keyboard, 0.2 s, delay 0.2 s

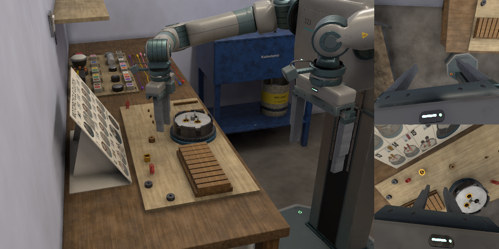R -92 628 1203, 2 100 0, 35 -1 94, 45. L 276 472 766, 0 100 0, -41 0 91, 128. Base. Camera 1552, -1 46 89, 100 2 0

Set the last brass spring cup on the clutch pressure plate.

R> a11 f26 s10
